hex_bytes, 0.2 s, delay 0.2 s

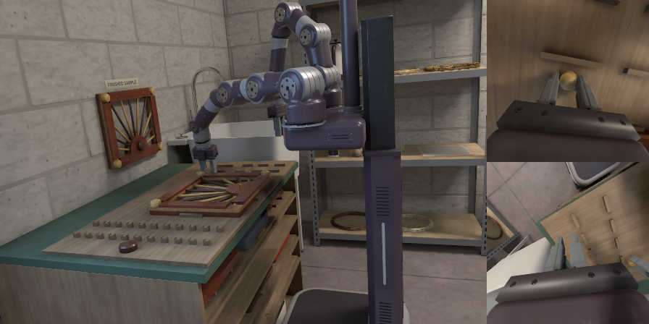R 132 279 1704, 0 100 -1, -61 0 -80, 14. L -187 406 1642, 5 96 27, 94 4 -33, 35. Base. Camera 435, -2 22 97, 99 10 0

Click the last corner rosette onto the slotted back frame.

800800800800800800D897D085964F8037ED7C2FFA800800800
